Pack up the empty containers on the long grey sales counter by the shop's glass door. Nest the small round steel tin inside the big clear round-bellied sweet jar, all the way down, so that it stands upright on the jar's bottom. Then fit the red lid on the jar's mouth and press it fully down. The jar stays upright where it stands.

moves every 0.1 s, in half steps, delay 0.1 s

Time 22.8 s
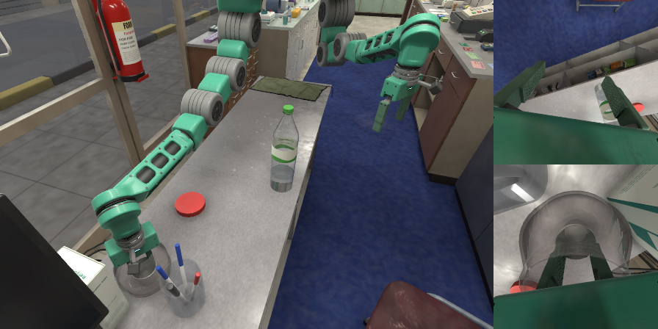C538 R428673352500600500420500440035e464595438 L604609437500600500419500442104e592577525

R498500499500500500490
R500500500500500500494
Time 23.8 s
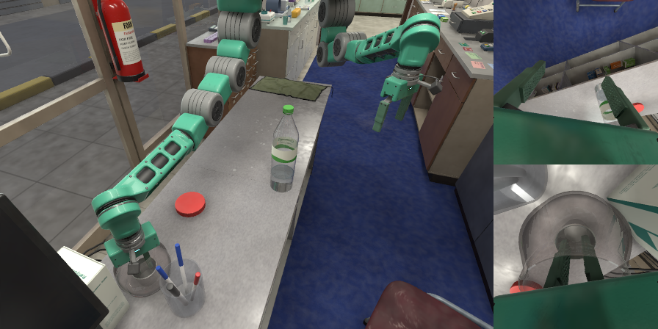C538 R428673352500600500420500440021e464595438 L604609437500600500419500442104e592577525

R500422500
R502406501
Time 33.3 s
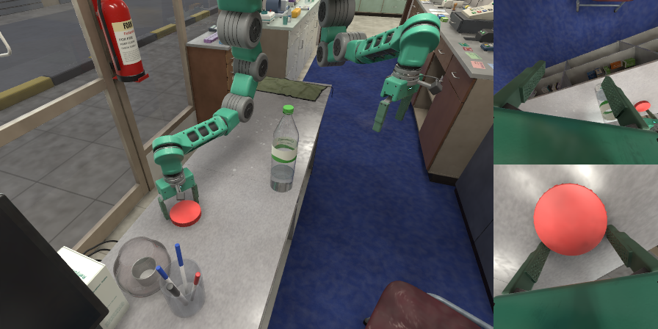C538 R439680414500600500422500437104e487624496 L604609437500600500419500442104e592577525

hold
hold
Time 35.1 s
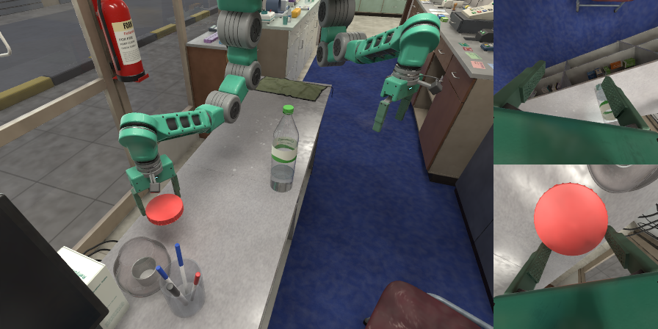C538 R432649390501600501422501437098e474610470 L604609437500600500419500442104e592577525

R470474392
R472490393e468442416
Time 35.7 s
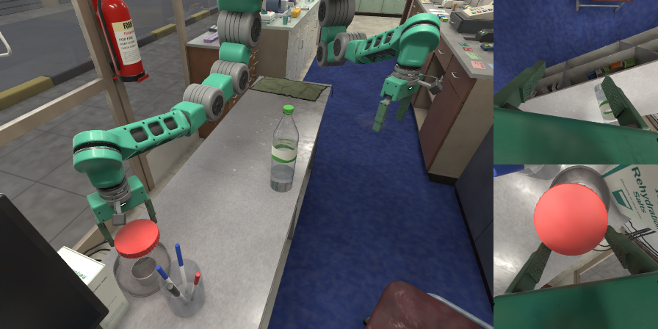C538 R424643360501600501422501437098e464593444 L604609437500600500419500442104e592577525

R498508492497500501500
hold
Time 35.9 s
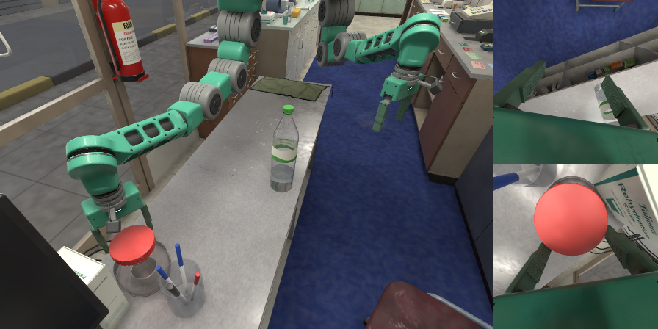C538 R423643357500600501422501437098e463591442 L604609437500600500419500442104e592577525

hold
hold
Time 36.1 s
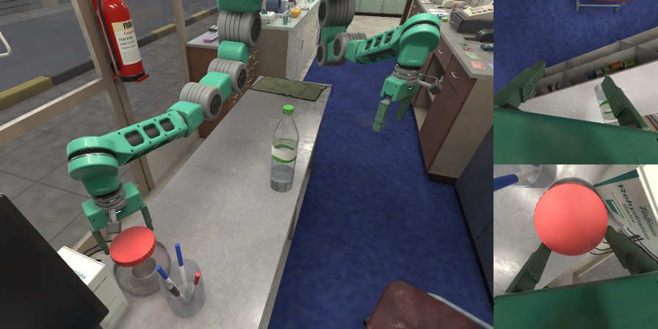C538 R424644357500600500422500437098e463591442 L604609437500600500419500442104e592577525

hold
hold
R501514503
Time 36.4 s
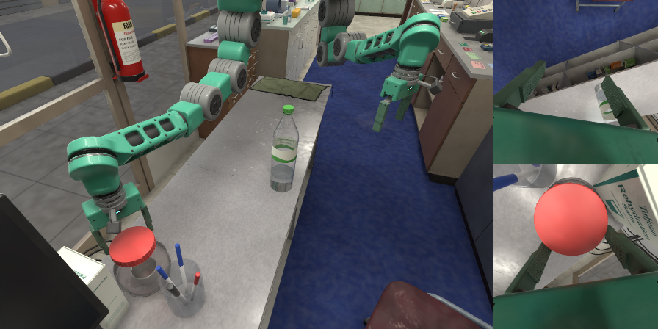C538 R424644357500600500422500437098e463592442 L604609437500600500419500442104e592577525

R503526504
R503530504
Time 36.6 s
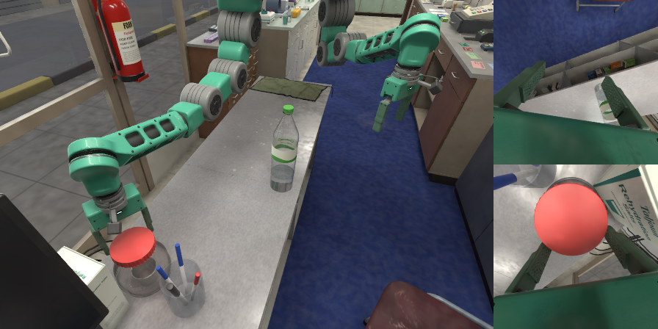C538 R424645357500600500422500437098e463592442 L604609437500600500419500442104e592577525

R502524501
R498520499
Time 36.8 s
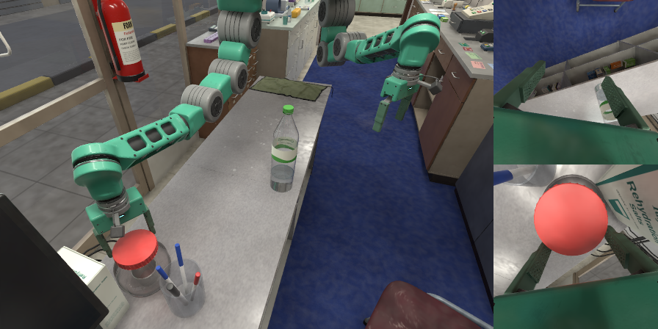C538 R424648357500600500422500437098e463593443 L604609437500600500419500442104e592577525

R500520500
R500520500
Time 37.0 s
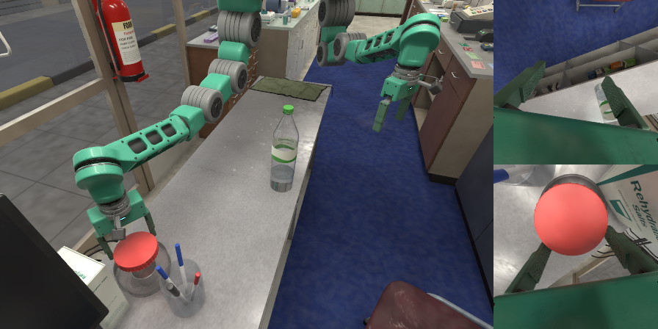C538 R424650357500600500422500437098e463594443 L604609437500600500419500442104e592577525

R501520503
R503516504
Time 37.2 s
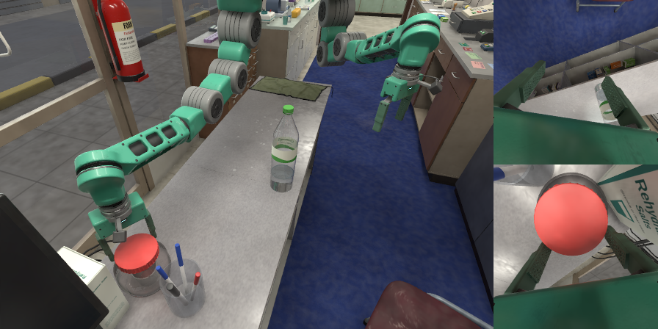C538 R424652357500600500422500437098e463595443 L604609437500600500419500442104e592577525

R503520506
R503522506
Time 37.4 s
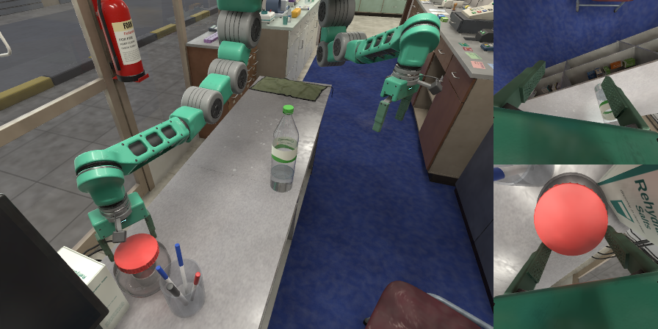C538 R424652357500600500422500437098e463595443 L604609437500600500419500442104e592577525

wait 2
R502516505
R501512503502500501510
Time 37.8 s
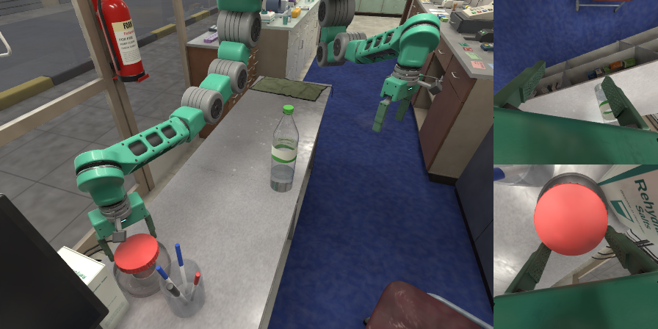C538 R424652357501600499422500437098e463595443 L604609436500600500419500442104e592577525

R501506503
R499500502
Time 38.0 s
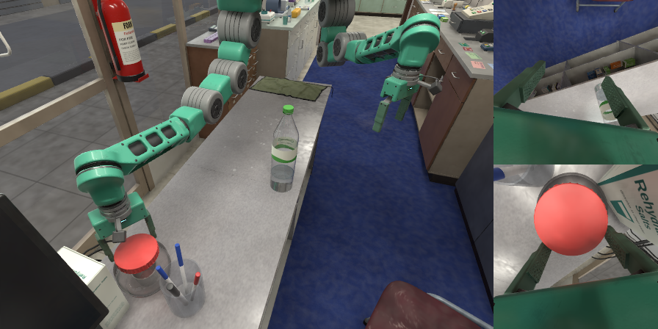C538 R424652357501600500422500437098e463595443 L604609437500600500419500442104e592577525

R497482505
R492460510
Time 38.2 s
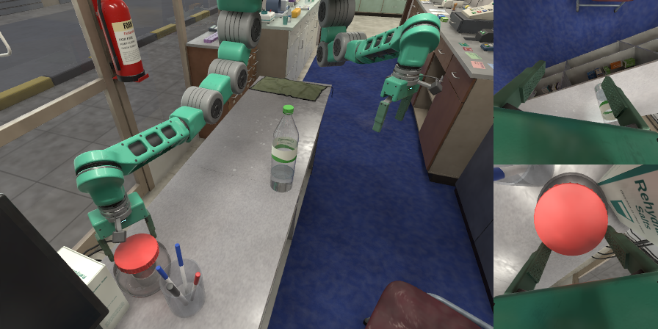C538 R424652357500600500422500437099e463595443 L604609437500600500419500442104e592577525

R490442515
R490440526
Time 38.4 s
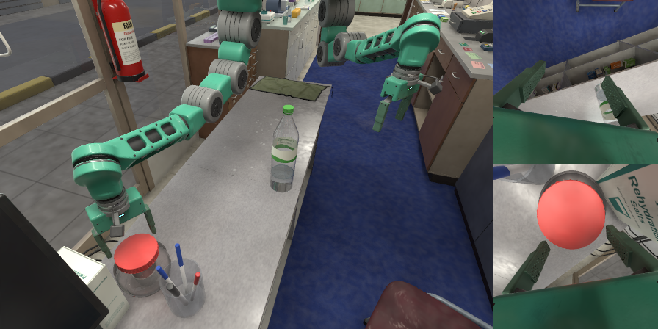C538 R423647358500600500422500437104e463594443 L604609437500600500419500442104e592577525

R493440546
R495442563
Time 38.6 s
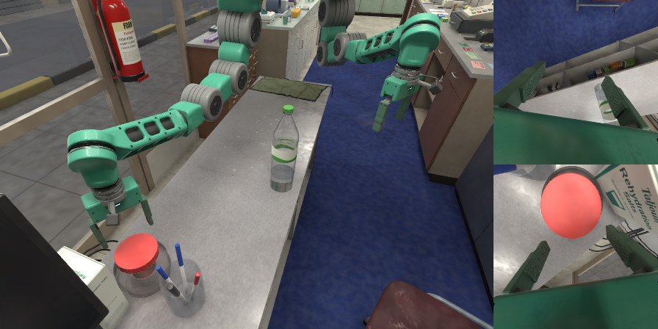C538 R422641361500600500422500437104e463594445 L604609437500600500419500442104e592577525

R495444575
R494448577
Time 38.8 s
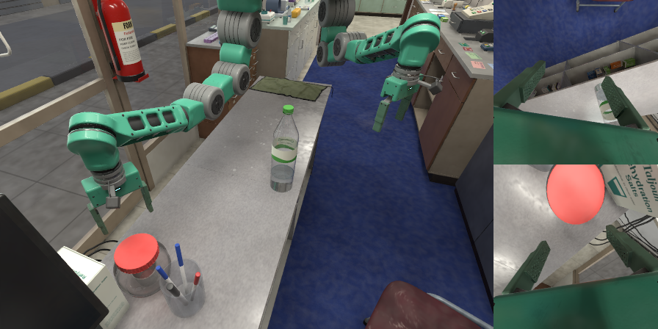C538 R421635368500600499422500437104e463595449 L604609437500600500419500442104e592577525

R496458562
R499472543
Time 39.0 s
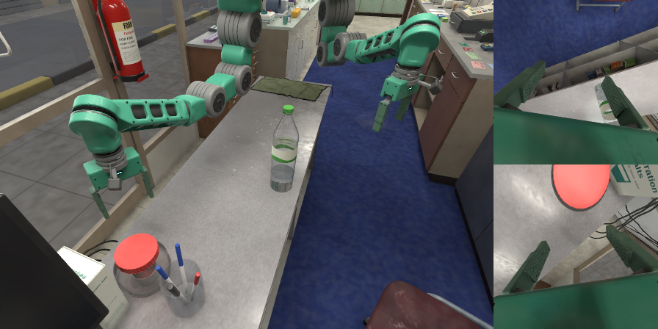C538 R421630375500600499422499437104e464595454 L604609437500600500419500442104e592577525

R500486521
hold
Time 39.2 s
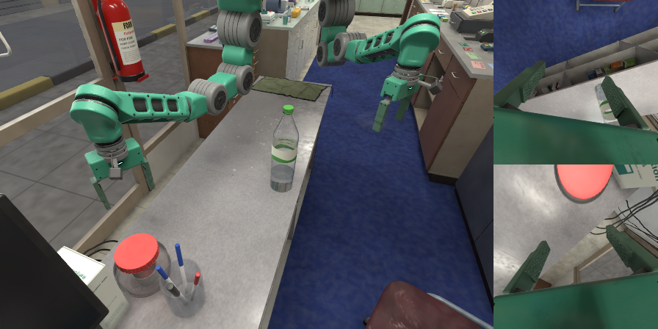C538 R421627379500600499422500437104e465595457 L604609437500600500419500442104e592577525

hold
R500500500
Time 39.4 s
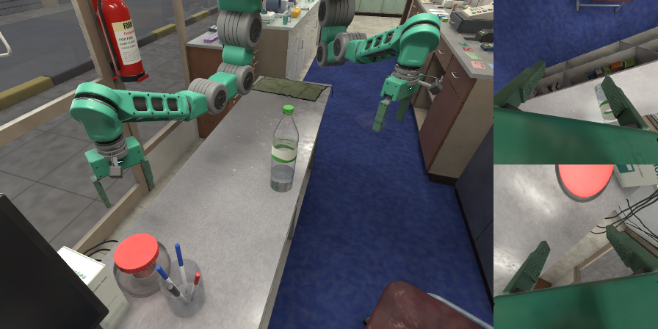C538 R421627379500600500422500437104e465594457 L604609437500600500419500442104e592577525

hold
hold
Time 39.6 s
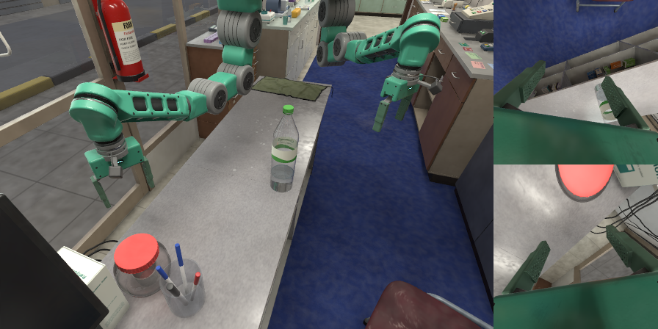C538 R421627379500600500422500437104e465594457 L604609437500600500419500442104e592577525

hold
hold
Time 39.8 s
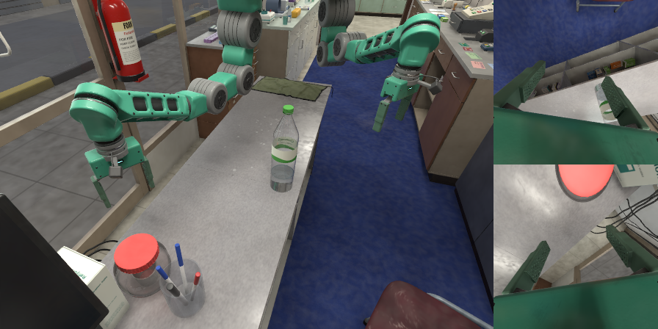C538 R421627379500600500422500437104e465594457 L604609437500600500419500442104e592577525

hold
hold
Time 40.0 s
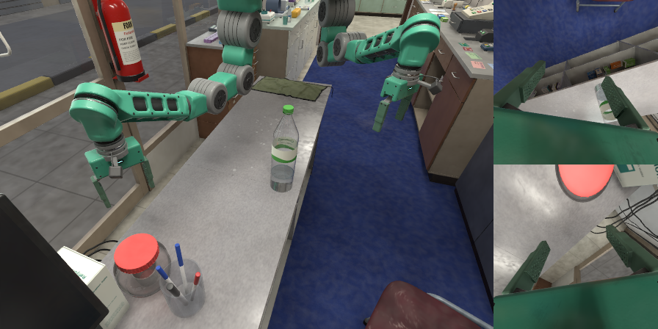C538 R421627379500600500422500437104e465594457 L604609437500600500419500442104e592577525

hold
hold
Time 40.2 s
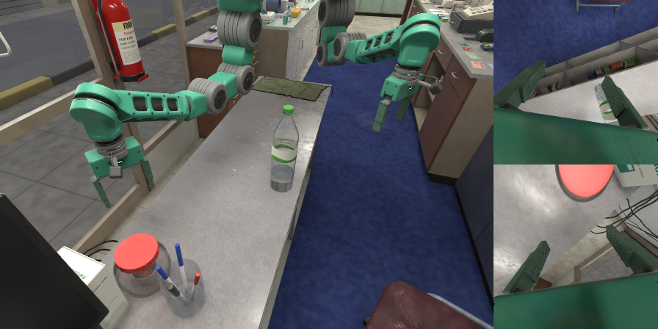C538 R421627379500600500422500437104e465594457 L604609437500600500419500442104e592577525

done
